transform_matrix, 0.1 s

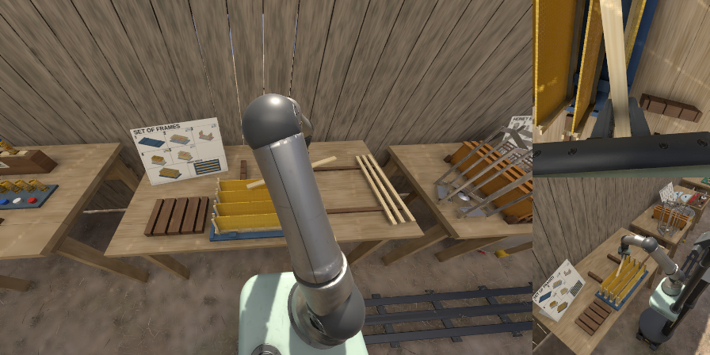R 536 -16 165, 0 0 -100, 94 34 0, 18. Base. Camera 9 145 761, 64 -4 -77, -6 -100 0
matrix: -0.339 0.941 0.002 0.536 0.941 0.339 0.005 -0.016 0.004 0.004 -1.000 0.165; gripper: 0.018
base: 0.000 0.000 0.000

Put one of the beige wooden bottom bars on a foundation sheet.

matrix: -0.188 0.982 0.003 0.533 0.982 0.188 0.004 0.039 0.004 0.004 -1.000 0.164; gripper: 0.000
